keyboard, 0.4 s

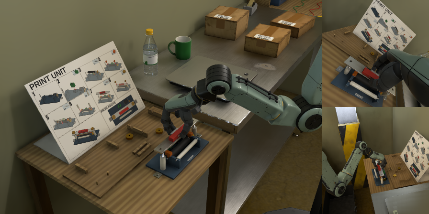R 42 748 968, -1 100 0, -80 -1 59, 24, tips 20 36 148, 31 78 149, 9 79 149, -13 51 68. Base. Camera 813, -1 56 83, 100 2 0

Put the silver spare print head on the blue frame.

> d7 f4 w1 x15
